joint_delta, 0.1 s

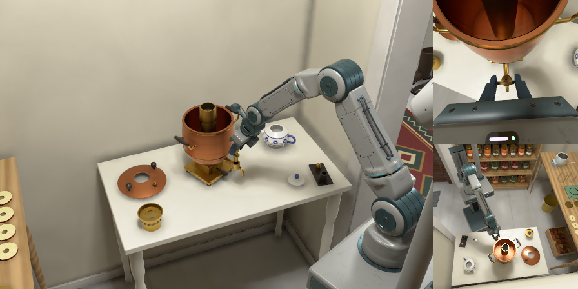R joints 4 37 5 101 -1 17 -4, 676 10 192, 43 4 -90, 9 -100 0, 36. Torso joints 534. Base. Camera -346 1021 1356, 58 -52 -62, -67 -74 0

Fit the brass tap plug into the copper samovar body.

R500505500501500493500490 B500500500
